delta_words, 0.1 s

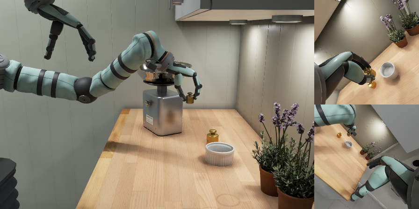R -198 64 704, -1 100 0, 100 1 -1, 81, tips 13 -10 103, 18 89 104, 3 90 105. L 100 206 917, 20 98 1, -98 20 -6, 18, tips 13 -24 104, 18 -54 105, 3 -54 105. Camera 413, 0 24 97, 100 0 0

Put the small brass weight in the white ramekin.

R left 1 down 20 tipaway 0 L down 20 near 1 tipaway 0 close 15t501483495i500510497m501505499
